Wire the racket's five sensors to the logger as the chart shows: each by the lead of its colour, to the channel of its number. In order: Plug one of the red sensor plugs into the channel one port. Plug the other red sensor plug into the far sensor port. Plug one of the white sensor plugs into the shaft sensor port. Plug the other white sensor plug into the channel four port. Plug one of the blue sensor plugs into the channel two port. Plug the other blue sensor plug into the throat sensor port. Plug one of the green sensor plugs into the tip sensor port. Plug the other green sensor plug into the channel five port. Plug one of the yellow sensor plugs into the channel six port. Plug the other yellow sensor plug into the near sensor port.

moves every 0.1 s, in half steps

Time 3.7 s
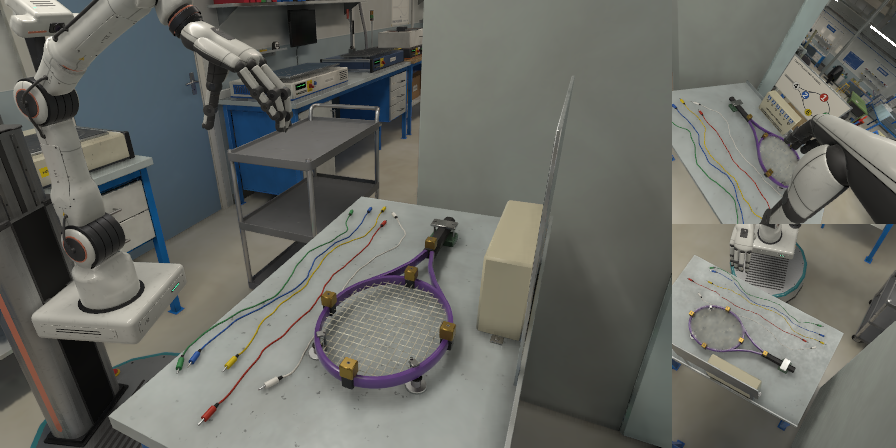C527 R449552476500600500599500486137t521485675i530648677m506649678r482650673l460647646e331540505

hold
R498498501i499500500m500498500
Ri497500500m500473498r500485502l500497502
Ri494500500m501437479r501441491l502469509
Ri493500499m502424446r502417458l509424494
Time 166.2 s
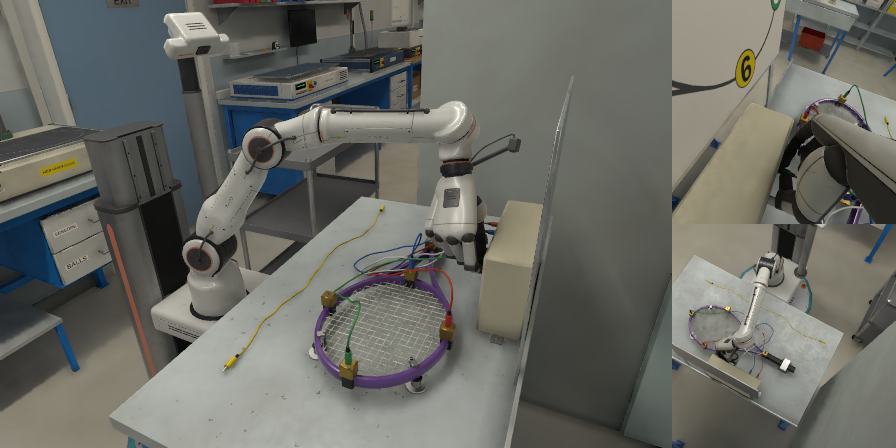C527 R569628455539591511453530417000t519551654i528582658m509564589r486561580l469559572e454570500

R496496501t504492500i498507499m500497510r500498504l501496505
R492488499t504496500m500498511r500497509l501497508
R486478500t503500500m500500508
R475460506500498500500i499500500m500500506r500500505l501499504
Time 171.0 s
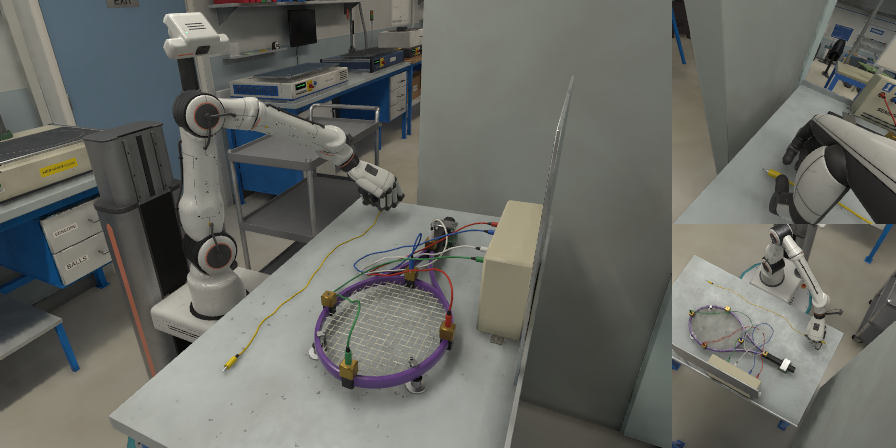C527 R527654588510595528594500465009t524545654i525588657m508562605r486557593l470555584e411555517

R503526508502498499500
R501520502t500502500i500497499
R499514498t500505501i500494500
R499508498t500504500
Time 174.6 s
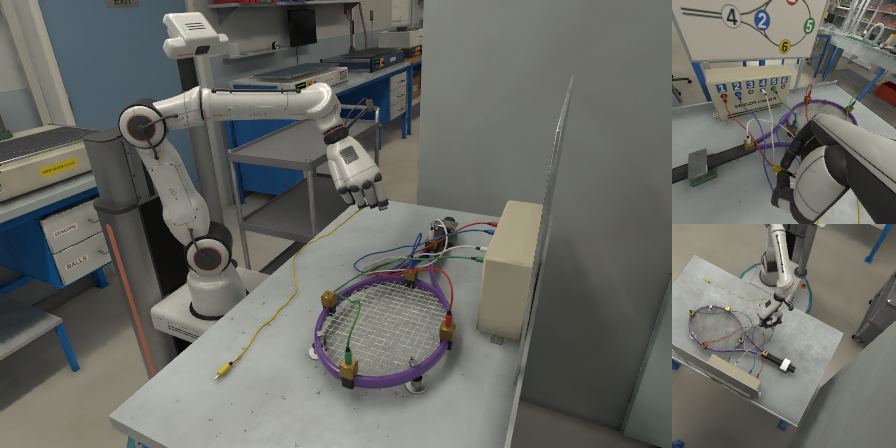C527 R518618513530592525529516406000t525553654i526577657m509564588r485561579l469560572e382557507

R491474394503536505500
R493480393503534505500
R495484391504534502500
R499488391504534502500
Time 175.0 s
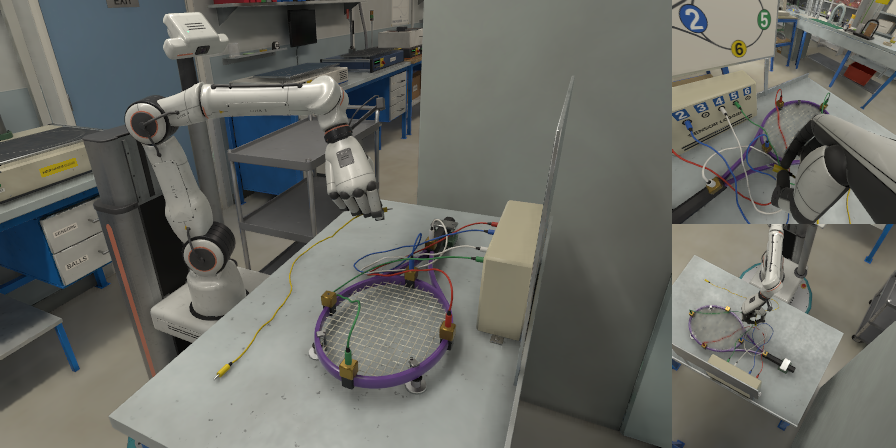C527 R517612486535591521501522403000t525553654i526577657m509564588r485561579l469560572e385556512

R506494391504534502500
R517498393505536504500
R530502401506534501500
R550514421506532501500
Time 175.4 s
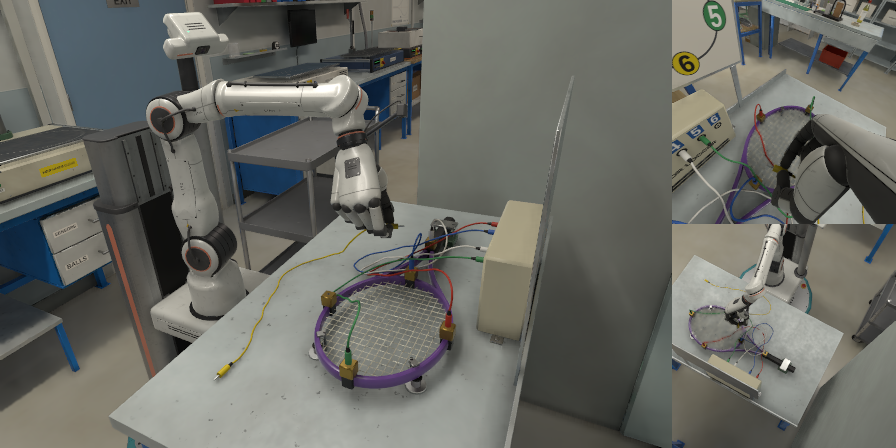C527 R522612464538591518476528407000t525553654i526577657m509564588r485561579l469560572e398554512

R565524442504530502500
R566532466503526500500
R558532481502522499500
R546526489502516499500
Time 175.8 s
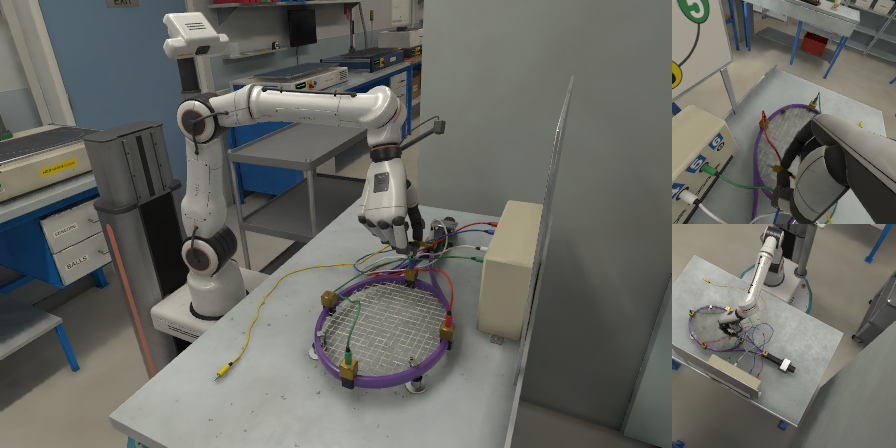C527 R536619457540591513460530414000t525553654i526577657m509564588r485561579l469560572e417555507

R534520493502510499500
R521514495
R513506498
R504502499t501510495i501491495
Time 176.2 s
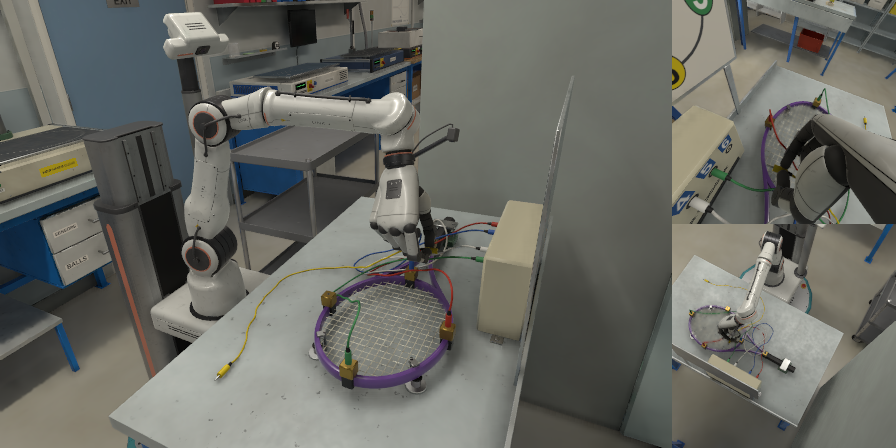C527 R541622456540591513457531415000t525553654i526577657m509564588r485561579l469560572e424557506

Rt501506497i501494497r500501499
R497498500t501505498i501495498
hold
hold
Rt501506497
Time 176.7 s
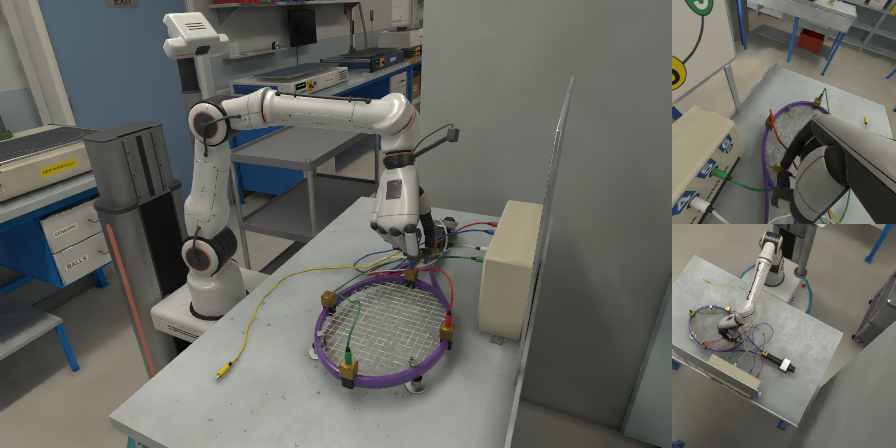C527 R541622456541591513457531415000t524552655i526578657m509564588r486561579l469560572e424557506

hold
hold
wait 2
R496498501
hold
